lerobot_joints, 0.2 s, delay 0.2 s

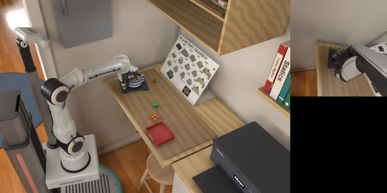R joints -34 -8 112 13 56 -63, 422 353 95, 0 0 -100, 37 93 0, 16, tips 21 47 176, 33 84 178, 9 85 178, -15 61 79, -31 60 72. Torso joints 269. Base. Camera 215 -1037 1245, 18 73 -67, 97 -23 1
{"j1.pos": -33.7, "j2.pos": -8.2, "j3.pos": 111.8, "j4.pos": 12.6, "j5.pos": 55.5, "j6.pos": -62.6, "grip.pos": 12, "thumb_x.pos": 21.3, "thumb_y.pos": 47.1, "thumb_z.pos": 176.4, "index_x.pos": 33.3, "index_y.pos": 83.8, "index_z.pos": 177.9, "middle_x.pos": 9.1, "middle_y.pos": 85.1, "middle_z.pos": 177.9, "ring_x.pos": -14.7, "ring_y.pos": 60.8, "ring_z.pos": 79.4, "little_x.pos": -31.3, "little_y.pos": 59.6, "little_z.pos": 71.9, "t1.pos": 268.8, "forward.pos": 0.0, "left.pos": 0.0, "turn_left.pos": 0.0}

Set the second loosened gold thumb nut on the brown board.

{"j1.pos": -35.4, "j2.pos": -14.1, "j3.pos": 121.9, "j4.pos": 4.6, "j5.pos": 42.9, "j6.pos": -37.5, "grip.pos": 1, "thumb_x.pos": 22.3, "thumb_y.pos": 63.0, "thumb_z.pos": 171.5, "index_x.pos": 32.5, "index_y.pos": 77.0, "index_z.pos": 175.6, "middle_x.pos": 8.7, "middle_y.pos": 76.2, "middle_z.pos": 174.2, "ring_x.pos": -15.0, "ring_y.pos": 61.2, "ring_z.pos": 79.1, "little_x.pos": -30.6, "little_y.pos": 59.6, "little_z.pos": 72.0, "t1.pos": 268.8, "forward.pos": 0.0, "left.pos": 0.1, "turn_left.pos": 0.0}
